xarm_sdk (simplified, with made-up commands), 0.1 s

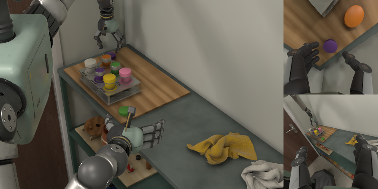R 386 -43 318, 15 94 -30, 97 -19 -13, 126, tips 0 -75 145, 23 74 147, 0 74 147, -23 74 147. L 204 823 68, 0 0 -100, -99 16 0, 64, tips 0 41 145, 23 -39 147, 0 -40 146, -23 -39 146. Base. Camera 481 -1030 1122, -6 81 -58, 100 6 -2
right.set_servo_cartesian([385.9, -43.0, 317.6, -157.3, -70.7, 57.2])
right.set_gripper_position(850)
right.move_thumb(0.0, -75.3, 145.1)
right.move_index(23.0, 73.6, 146.7)
right.move_middle(0.0, 73.6, 146.7)
right.move_ring(-23.0, 73.6, 146.7)
left.set_servo_cartesian([204.4, 822.8, 68.1, -179.8, 0.2, -99.4])
left.set_gripper_position(431)
left.move_thumb(0.0, 41.5, 144.6)
left.move_index(23.0, -39.4, 146.5)
left.move_middle(0.0, -40.1, 146.4)
left.move_ring(-23.0, -39.3, 146.2)
base.move(0.0, 0.0, 0.0)

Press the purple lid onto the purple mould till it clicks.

right.set_servo_cartesian([385.8, -43.2, 317.7, -157.2, -70.8, 57.2])
left.set_servo_cartesian([205.4, 821.5, 48.7, -179.7, 0.2, -99.5])
left.set_gripper_position(432)
left.move_thumb(0.0, 41.9, 144.6)
left.move_index(23.0, -39.7, 146.5)
left.move_middle(0.0, -39.3, 146.4)
left.move_ring(-23.0, -39.7, 146.2)
base.move(0.1, -0.1, 0.0)
